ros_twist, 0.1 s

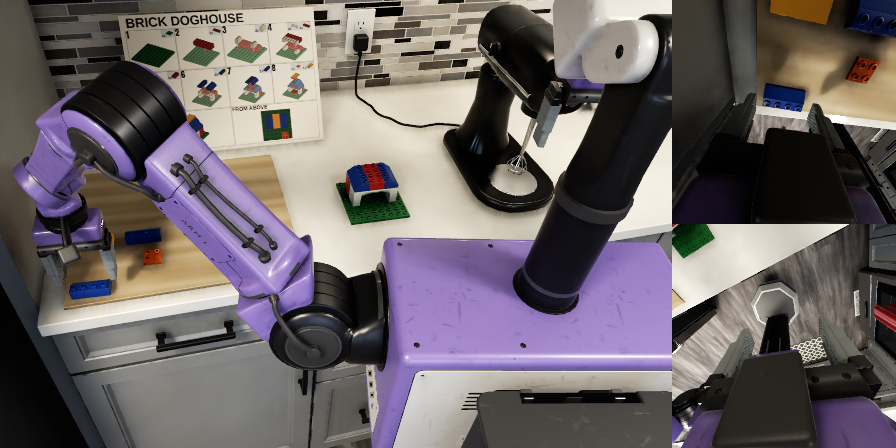R 361 -149 326, 0 0 -100, 0 -100 0, 94. L 312 618 55, 0 0 -100, 18 -98 0, 75. Base. Camera -325 270 795, 72 -7 -69, -4 -100 7

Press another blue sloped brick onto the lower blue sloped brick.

right_twist: {linear: {x: 0.000, y: 0.000, z: 0.000}, angular: {x: 0.00, y: 0.00, z: 0.00}}
right_gripper: {position: 0.094}
left_twist: {linear: {x: 0.000, y: 0.001, z: -0.026}, angular: {x: 0.00, y: 0.00, z: 0.00}}
left_gripper: {position: 0.075}
cmd_vel: {linear: {x: 0.000, y: 0.000}, angular: {z: 0.00}}
